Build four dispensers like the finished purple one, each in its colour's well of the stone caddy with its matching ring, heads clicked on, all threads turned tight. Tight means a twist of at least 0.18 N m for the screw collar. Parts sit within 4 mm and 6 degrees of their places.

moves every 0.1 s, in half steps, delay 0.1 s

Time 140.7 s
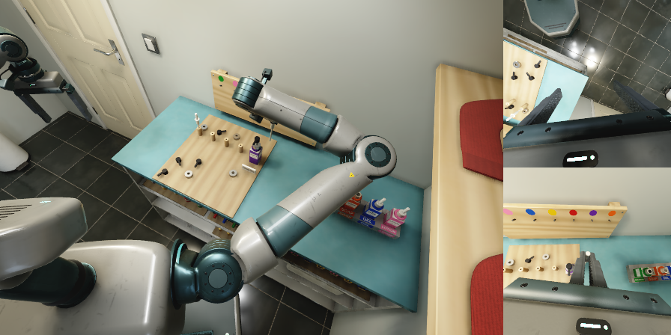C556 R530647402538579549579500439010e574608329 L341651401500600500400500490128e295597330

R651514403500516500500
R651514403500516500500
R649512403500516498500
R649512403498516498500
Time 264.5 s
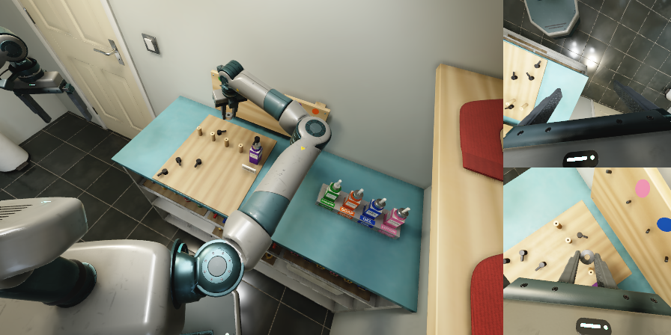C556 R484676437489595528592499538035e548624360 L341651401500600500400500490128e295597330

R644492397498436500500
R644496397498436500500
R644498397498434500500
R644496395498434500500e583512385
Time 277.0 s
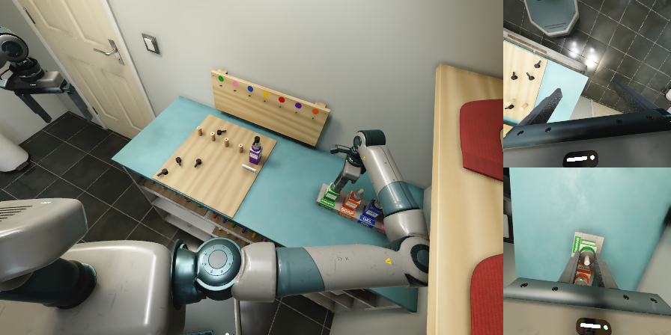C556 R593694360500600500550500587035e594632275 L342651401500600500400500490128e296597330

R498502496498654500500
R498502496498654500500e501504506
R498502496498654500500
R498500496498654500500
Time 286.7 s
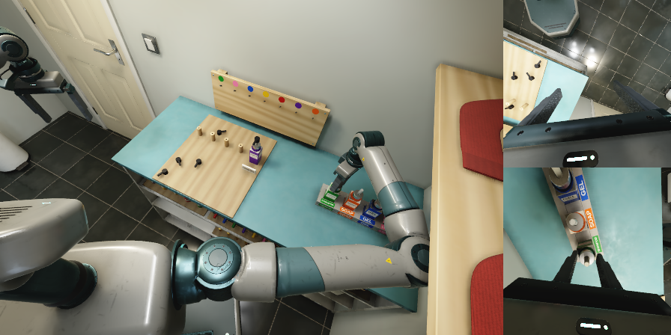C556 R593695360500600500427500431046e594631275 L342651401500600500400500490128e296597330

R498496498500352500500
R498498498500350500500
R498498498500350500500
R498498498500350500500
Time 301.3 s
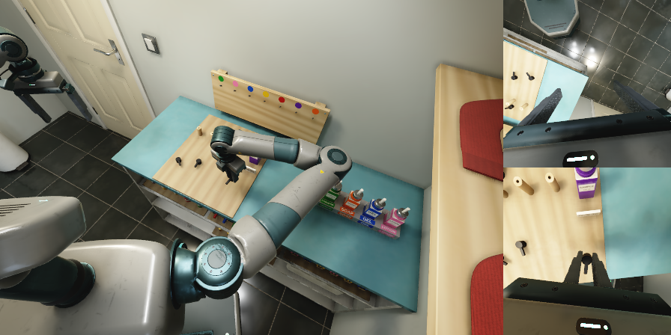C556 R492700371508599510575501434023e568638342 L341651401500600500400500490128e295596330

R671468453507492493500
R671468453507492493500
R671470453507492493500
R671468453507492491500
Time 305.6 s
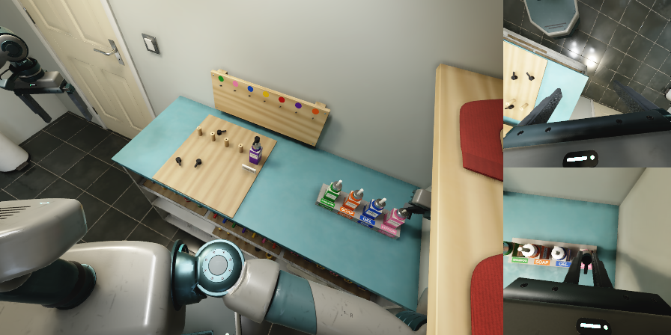C556 R649683332520591535587500451023e589636238 L342651401500600500400500490128e296596330

R500500502
R502498502
R502498502498500500500
R502500502487500507500
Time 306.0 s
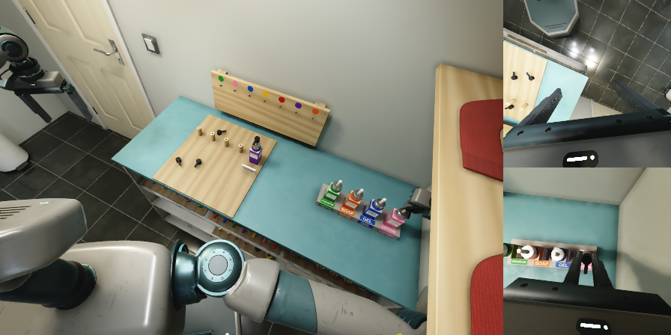C556 R650683332520591535587500450023e589636239 L342651401500600500400500490128e296596330

R502502500473500514500
R500502502464500521500e525478605
R498504500458500522500
R498506500456500524500
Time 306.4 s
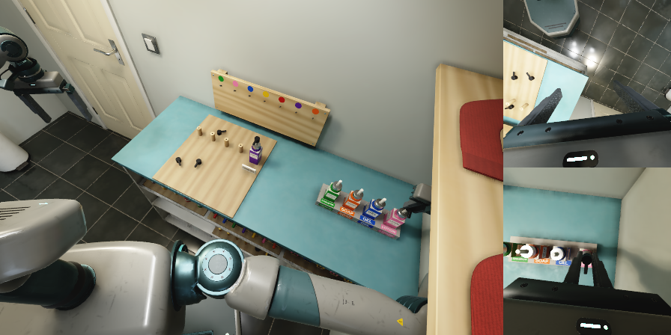C556 R650684333512597522587500450023e593632253 L342651401500600500401500490128e296596330

R496506498458500522500
R494508495468500517500
R494510495
hold
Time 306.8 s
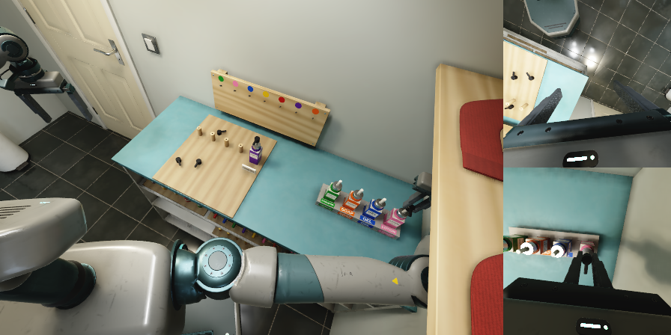C556 R650684333502600503587500450023e594631267 L342651401500600500400500490128e296596330

hold
hold
hold
hold
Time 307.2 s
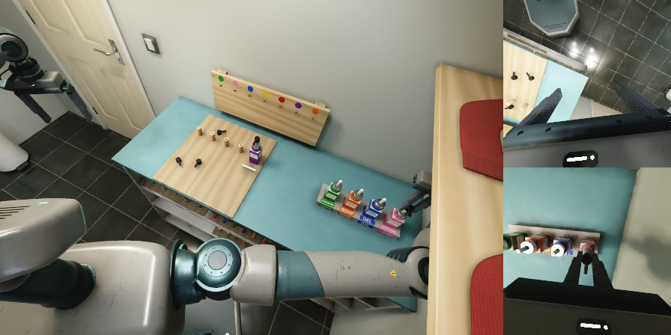C556 R650685333500600500587500450023e594631270 L341651401500600500400500490128e296596330

R498514498
R498522496
R498528496
R498532496
R500534496
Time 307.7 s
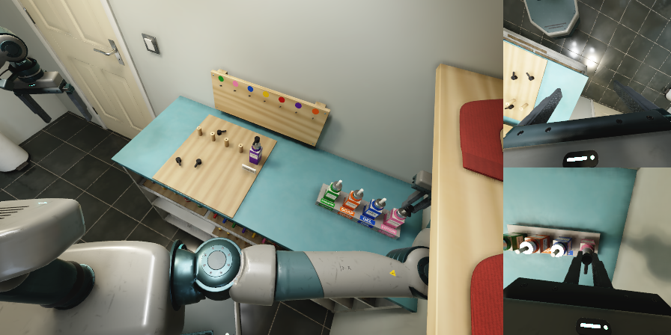C556 R650685333500600500587500450023e594631270 L341651400500600500400500490128e296596330

R500528498
hold
hold
R500514496
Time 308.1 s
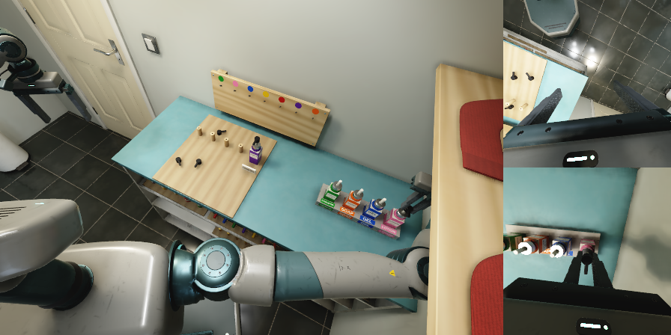C556 R650687333501600500587500450023e594631270 L341651400500600500400500490128e296596330

R500504496
R500500496
hold
hold
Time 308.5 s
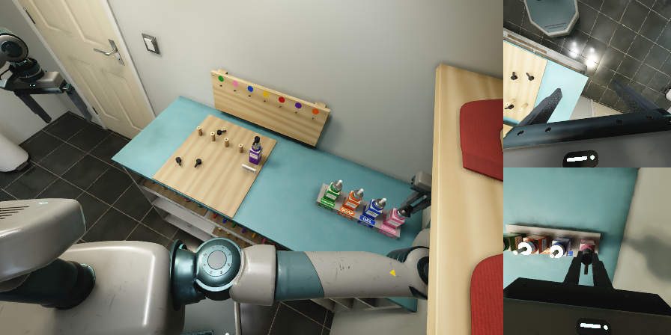C556 R650687333500600500587500450023e594631269 L341651401500600500400500490128e296596330

hold
hold
R498496498
hold
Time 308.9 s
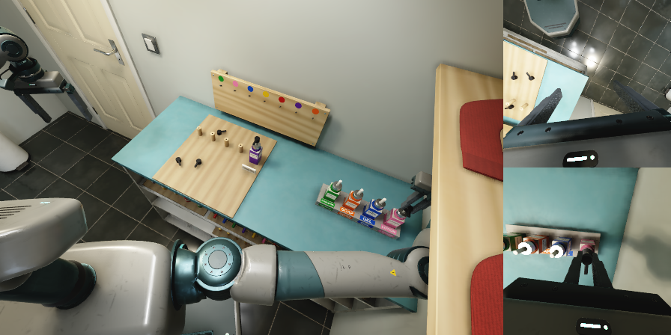C556 R650687333500600500587500450023e594631269 L342651401500600500400500490128e296596330

hold
hold
R498496498500500500540
R498496496500500500540
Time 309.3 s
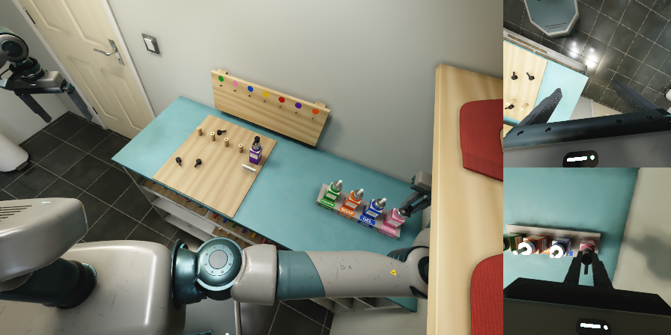C556 R650687333500600500587500450028e594631269 L342651401500600500400500490128e296596330

R498498498500500500524
hold
hold
hold
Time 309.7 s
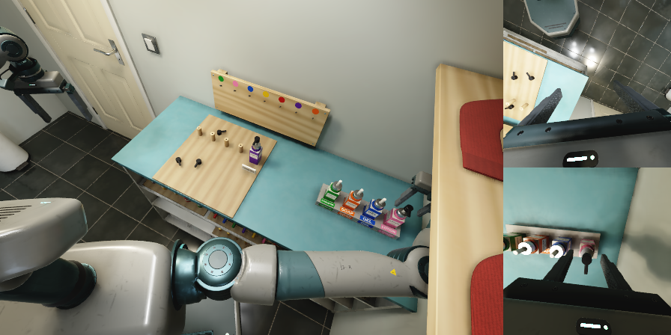C556 R650687333500600499587500450068e594631270 L342651401500600500400500490128e295596330

R494488497
R490466497
R472448497
R438444500502496500500
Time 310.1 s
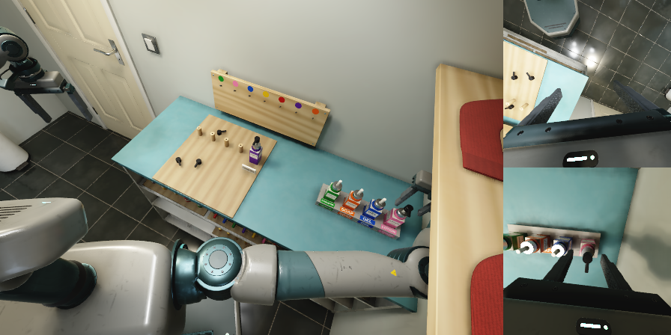C556 R649683333500600500587500450068e594630269 L342651401500600500400500490128e295596330

R399456505500488500500
R363478510500480500500e495504439
R340502514500472500500
R328518519500464500500
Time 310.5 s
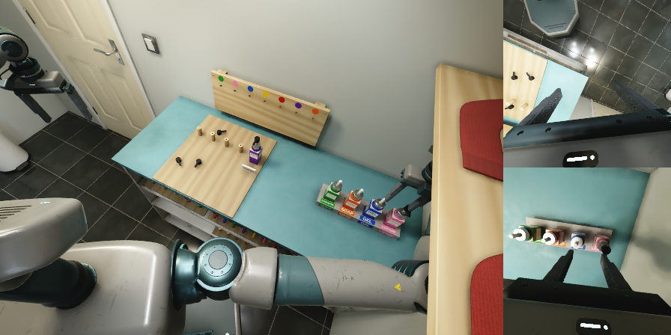C556 R634678334501600500590499457068e594629263 L342651401500600500400500490128e295596330

R321526522500458502500
R319528524500456504500e497504484
R319530526500454504500e501508506
R321530528500454504500e504512522
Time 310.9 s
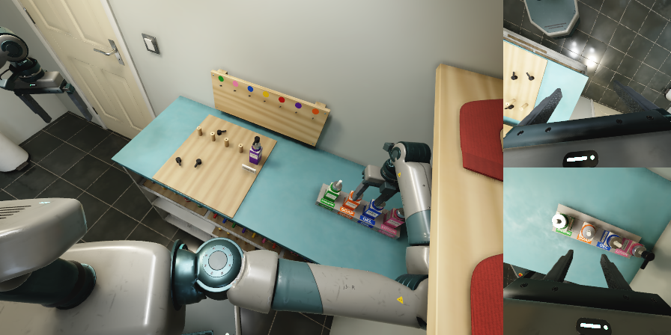C556 R602683339502600500598498481068e593630256 L342651401500600500400500490128e296597330

R322530532500454504500
R324530536500454504500
R324530538500452504500
R323530542500452504500
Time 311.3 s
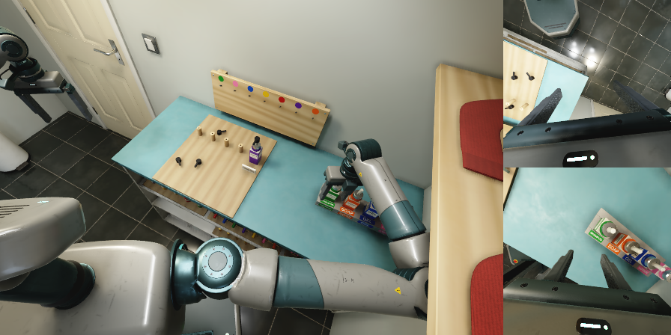C556 R578687344501600500600499503068e594631260 L342651401500600500400500490128e295596330

R325530545500452502500e502510613
R325530546500452502500e496516632
R327532551502454502500
R329530553500454504500
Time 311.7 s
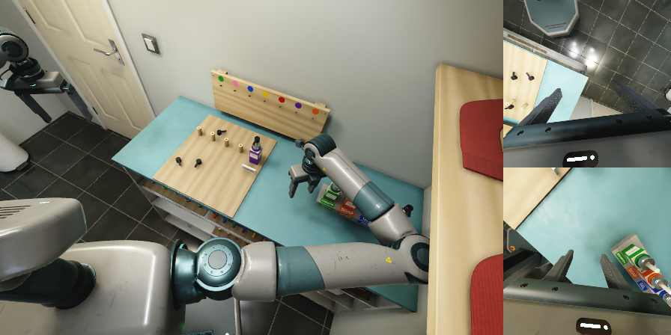C556 R551692351501600499596499529068e594632276 L342651401500600500400500490128e296596330

R330530555500454504500e466522676
R332530559500454502500e452522680
R334530561502454502500e436524681
R333530565502454502500e419526682
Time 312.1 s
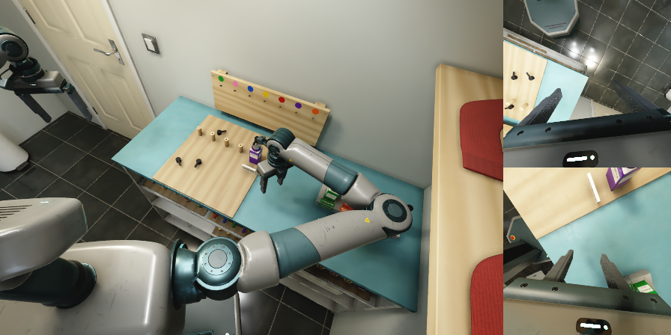C556 R521698363501600500584500555068e587636310 L342651401500600500400500490128e296596330

R335530566500454502500e404526678
R337530570500454502500e394524669
R341530572502454502500
R343528576502454500500
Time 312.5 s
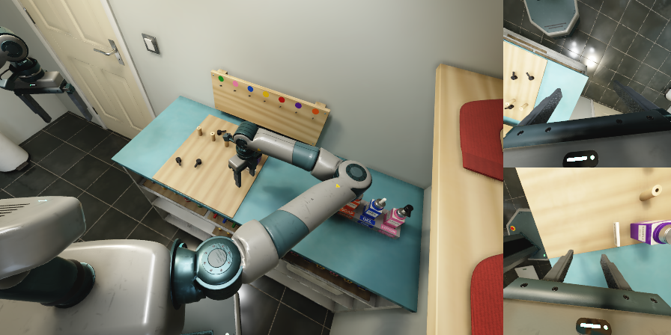C556 R498703372500600499569501572068e576639332 L341651401500600500400500490128e295596330

R344528580502454500500
R344528582502456500500
R348530583502460502500
R354530583502466502500
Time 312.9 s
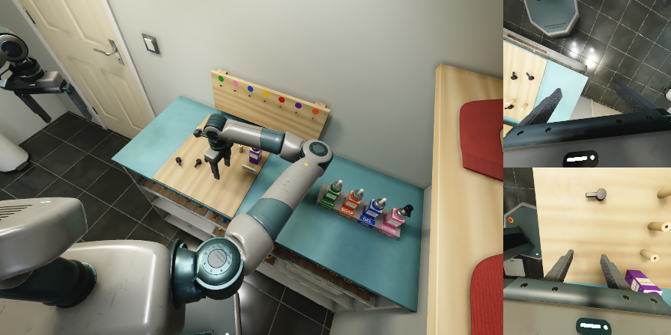C556 R470708388501600499546500589068e549644359 L341651401500600500400500490128e296597330

R366528578502474502500
R387522572502482500500
R410516558
R438512543
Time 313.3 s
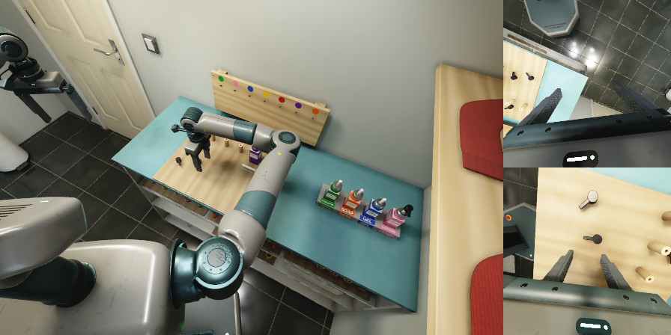C556 R452712398501600499536501593068e533647368 L341651401500600500400500490128e295596330

R461508527
hold
R493500505502500502500
hold
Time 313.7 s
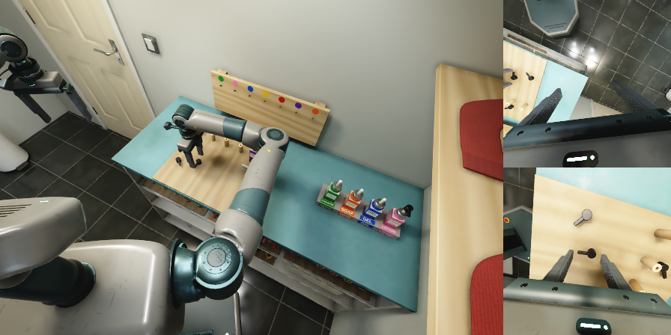C556 R445714403501600499535500594068e524648372 L341651401500600500400500490128e295596330

hold
R500498498
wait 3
R504498498
R504500498
hold
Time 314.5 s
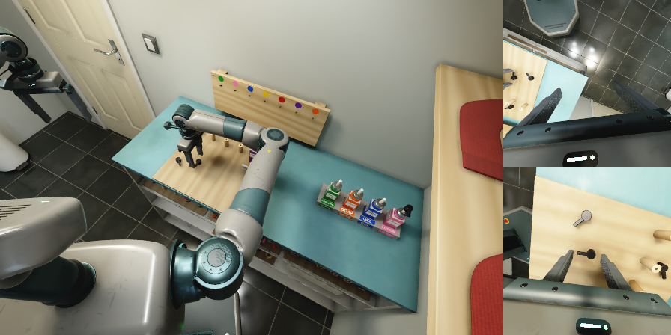C556 R445714403500600500535500594068e524648372 L341651401500600500400500490128e295597330

hold
hold
R502514496
R502530496
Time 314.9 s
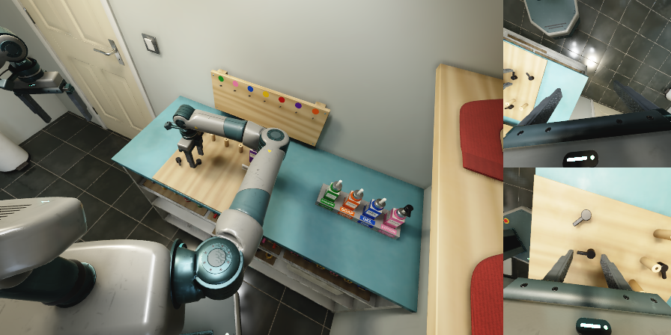C556 R445714403500600500535500594068e524648372 L341651401500600500400500490128e295597330

R502542496
R502542498e496518498
R500528498
R500514498
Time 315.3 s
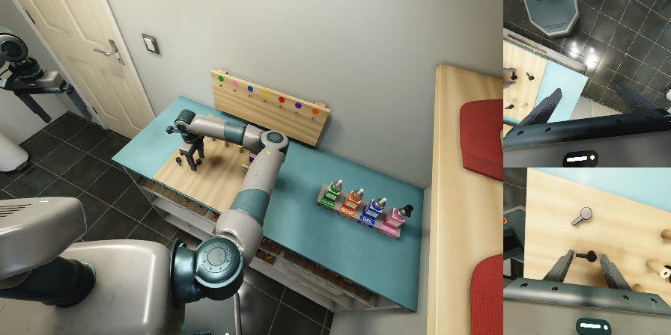C556 R446720403500600500535500594068e525651371 L341651401500600500400500490128e295596330

hold
hold
hold
R502498498500500500460
R502498498500500500460
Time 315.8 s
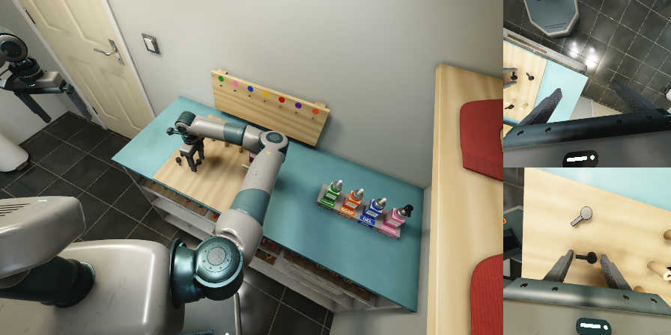C556 R445721403500600500535500594068e524651371 L341651401500600500400500490128e295596330

R500498498500500500460
R500498498500500500490
R502494496500500500490
R509474493500500500490
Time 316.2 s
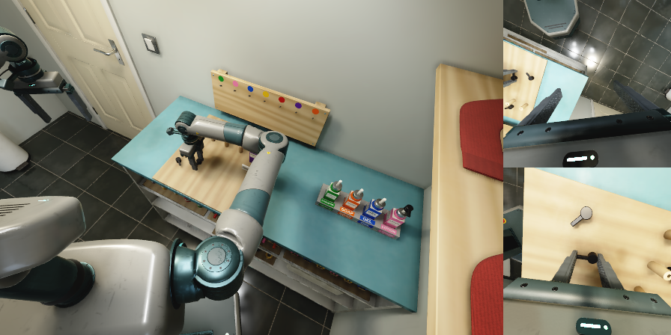C556 R445721403500600500535500594049e524651371 L341651401500600500400500490128e295596330

R520452484
R550438462502502502500
R584438439
R616446420502502504500
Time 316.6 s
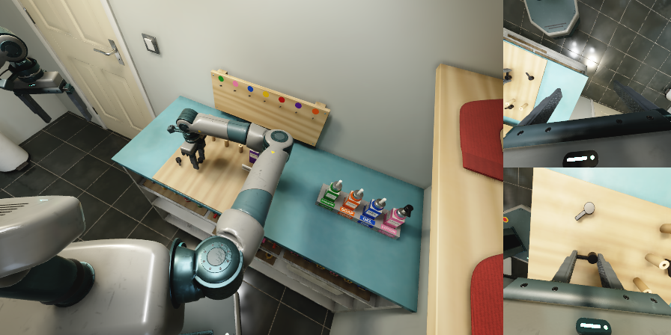C556 R452713399499600501535499594049e532647369 L341651401500600500400500490128e295596330

R633456410501502506500
R643460406501502508500
R647462407501502510500
R649464409501504510500
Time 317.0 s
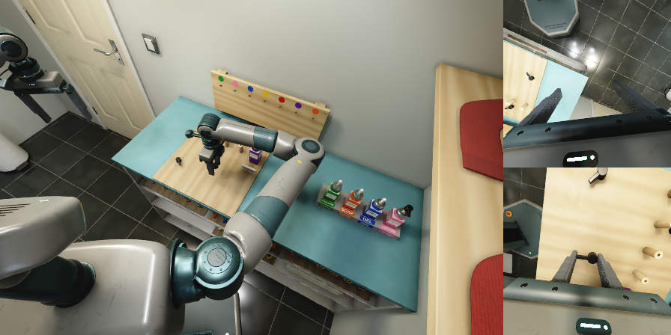C556 R470707386496600503536499593049e550645358 L341651401500600500400500490128e295596330

R649464411501504510500
R650464415503504510500
R652462417503502510500
R654462421503502510500
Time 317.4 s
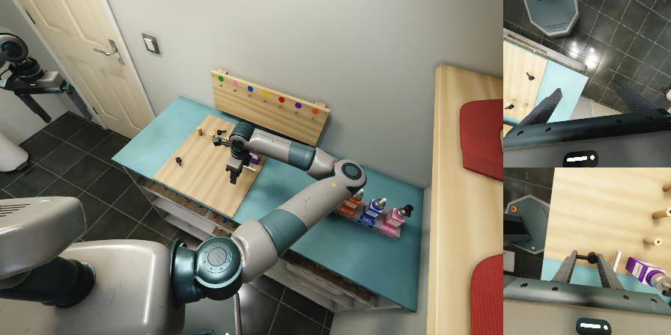C556 R498701371489599505538500592049e579640327 L341651401500600500400500490128e295596330

R655462426503504510500
R657462430503504510500
R657462434503504508500
R658462438505504509500e533470310
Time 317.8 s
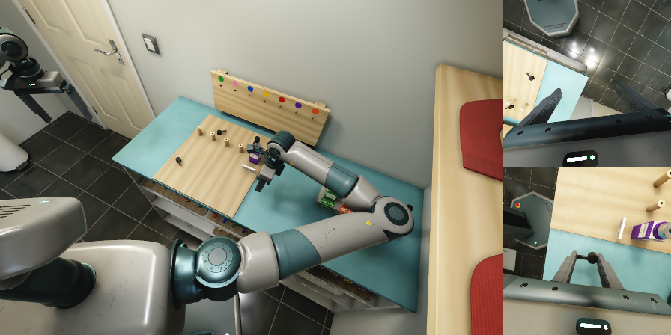C556 R520696361483598507540500592049e590636301 L342651401500600500400500490128e295596330

R660462442505504509500
R662462444505504510500
R661464446505502510500
R663464450505502509500
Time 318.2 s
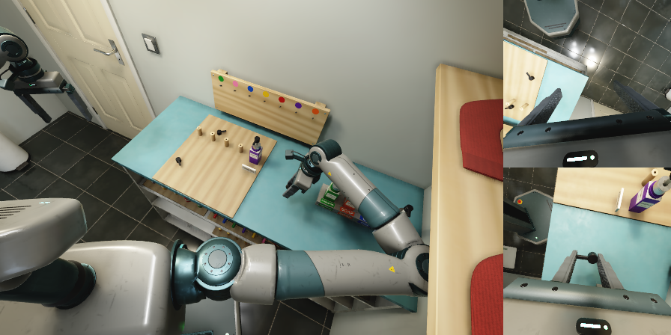C556 R549689351477597510542500591049e594630265 L342651401500600500400500490128e296596330

R663462454505502509500e488494407
R664462459505504509500e490502435
R666462461505504509500e492504455
R666464463505504509500e496504478
